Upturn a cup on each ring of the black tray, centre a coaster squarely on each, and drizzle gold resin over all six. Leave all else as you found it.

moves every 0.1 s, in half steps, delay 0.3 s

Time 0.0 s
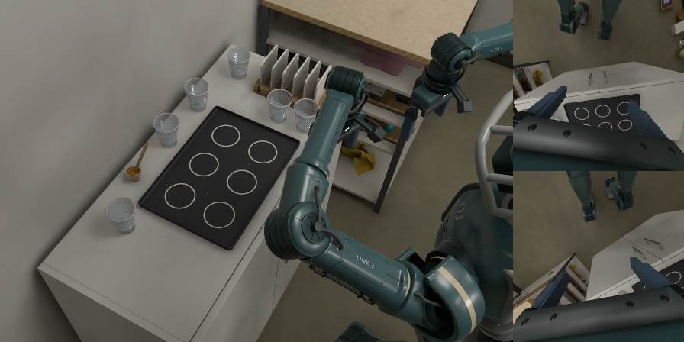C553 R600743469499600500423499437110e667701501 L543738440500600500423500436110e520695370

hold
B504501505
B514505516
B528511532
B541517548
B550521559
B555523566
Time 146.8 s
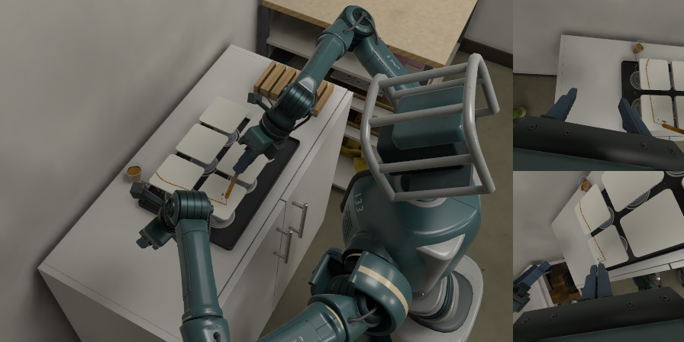C553 R497754443447583480556551565001e561715520 L453755406461586532563500578076e492716316

R407500562
R406502565500500500500
R405502566
R420500557
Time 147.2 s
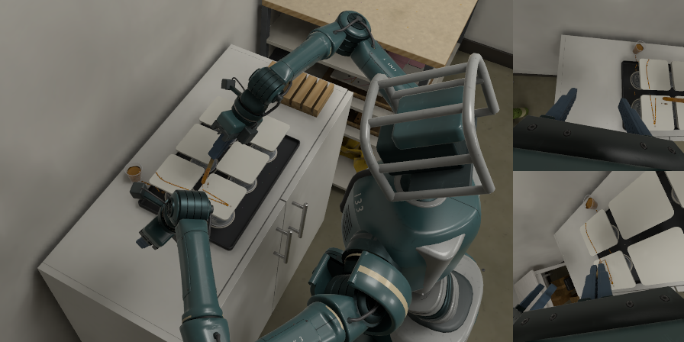C553 R479754455448583480556551565001e560719520 L453756406461586531563500578076e492716316

R487500520
R560498479
R599496458e550480535
R604496455
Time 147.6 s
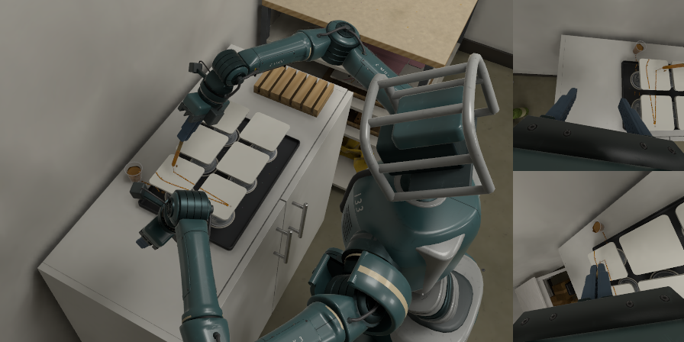C553 R462754467448583480557551564001e554723517 L453756406461587531563500578076e492716316

R604500452
R604500452
R605500454
R591498460
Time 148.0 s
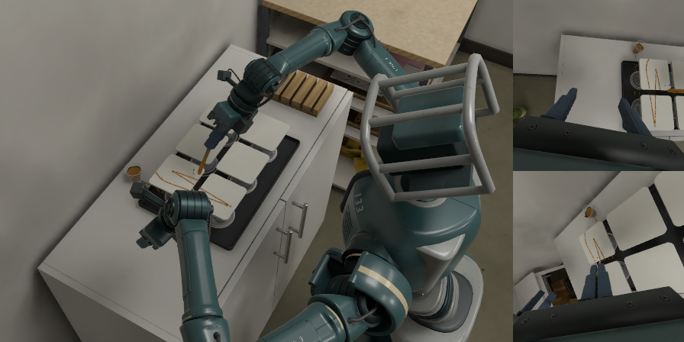C553 R481754459447583480556552565001e562720522 L453756406461587532563500578076e492716316

R527500498
R453500538e499510503
R410504563e487518498
R405502563e481518495
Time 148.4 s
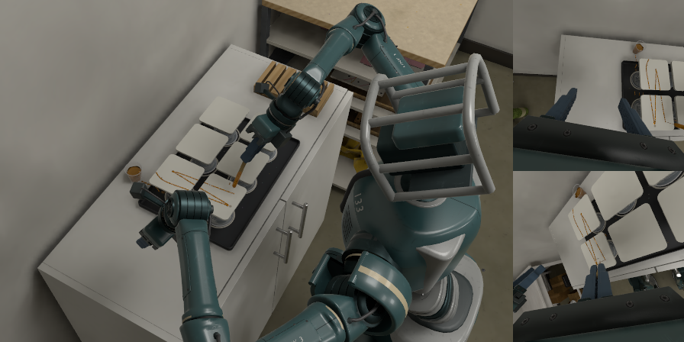C553 R501754451447583480556551565001e568717525 L453755406461586532563500578076e492716316

R406500565e476518491
R406500565e470516486
R405502566500500500500e464516480
R412502559
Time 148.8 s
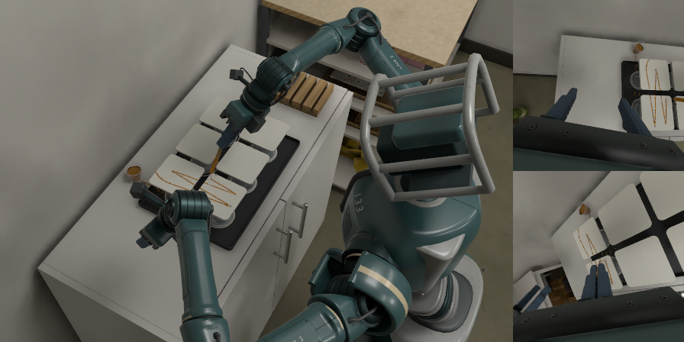C553 R486754461448583480557551565001e567720525 L453755406461586531563500578076e492716316

R443500538
hold
R498498501
hold
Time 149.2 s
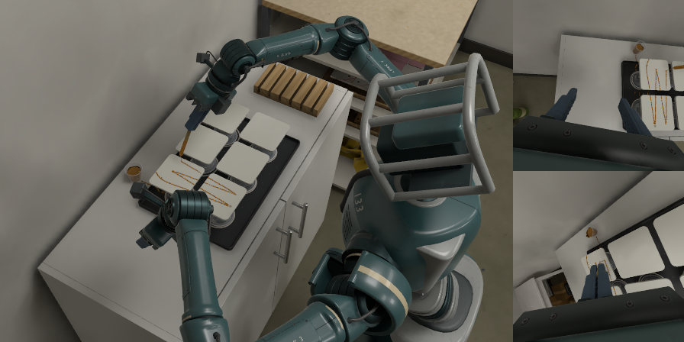C553 R465754476448583480557551565001e559723521 L453756406461587531563500578076e492716316

hold
R457500480
R417500465
R395502475
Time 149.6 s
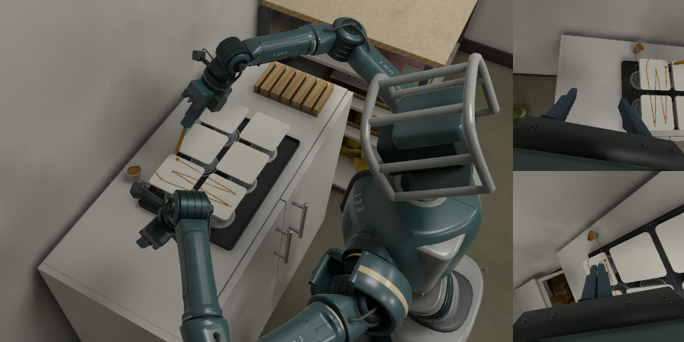C553 R464754476448583480556551565001e558724521 L453756406461586531563500578076e492716316

R401502507
R412510529
R425526535
R453560522
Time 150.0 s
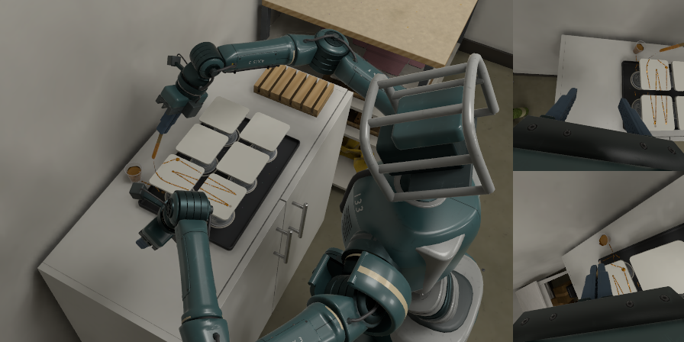C553 R447754472448583480557551565001e547724510 L453756406461587531563500578076e492716316

R482592509
R493602500500500500500
R494590494
R492562491
